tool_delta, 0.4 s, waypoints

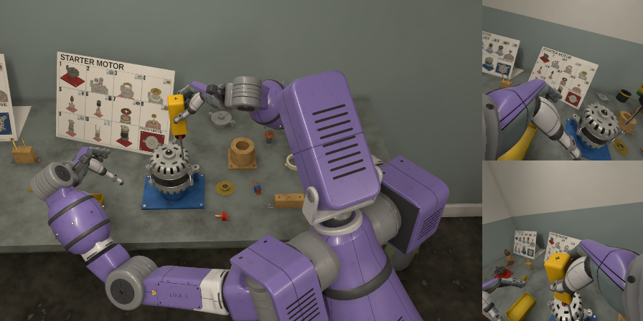R -146 785 896, -68 71 -16, -29 -7 95, 35, tips 22 27 127, 21 78 127, 3 75 128, -13 72 123. L -328 913 822, 62 71 34, 49 -1 -87, 96, tips 15 12 123, 21 -106 124, 4 -106 125, -13 -107 122. Base. Camera 1151, 2 73 68, 100 -2 0

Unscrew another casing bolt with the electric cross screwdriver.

R555519552500500500485t496540484i500484498m501486497r501488498 L500500500t500499501i500500500m500500500r500500500 B500500500
